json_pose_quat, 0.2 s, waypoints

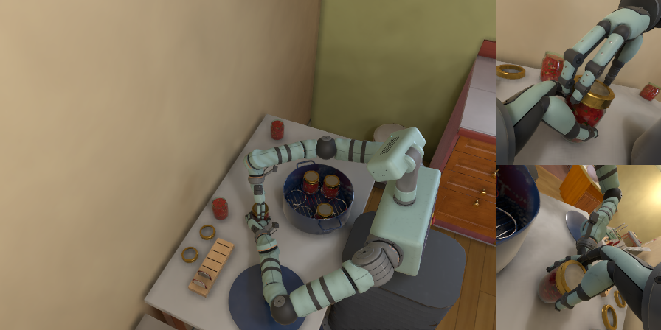R 545 60 932, 0 1 -100, -47 88 1, 77, tips 13 -5 105, 18 84 105, 3 84 105. L 546 61 877, 5 -91 -42, -100 -5 0, 59, tips 13 -4 104, 18 -75 105, 4 -77 105. Base. Camera 105 937 2345, 32 -57 -76, -90 -44 -4
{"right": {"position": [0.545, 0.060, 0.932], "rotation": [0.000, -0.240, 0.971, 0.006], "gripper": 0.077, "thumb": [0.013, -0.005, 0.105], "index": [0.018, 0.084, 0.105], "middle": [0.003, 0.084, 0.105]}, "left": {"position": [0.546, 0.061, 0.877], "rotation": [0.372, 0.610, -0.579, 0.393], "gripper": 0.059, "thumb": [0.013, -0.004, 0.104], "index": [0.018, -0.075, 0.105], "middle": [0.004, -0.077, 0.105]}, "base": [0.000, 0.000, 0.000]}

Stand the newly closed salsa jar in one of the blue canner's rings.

{"right": {"position": [0.546, 0.061, 0.932], "rotation": [0.002, -0.349, 0.937, 0.002], "thumb": [0.013, -0.004, 0.105], "middle": [0.003, 0.083, 0.105]}, "left": {"position": [0.545, 0.061, 0.877], "gripper": 0.044, "thumb": [0.014, -0.030, 0.101], "index": [0.017, -0.059, 0.104], "middle": [0.005, -0.068, 0.104]}}
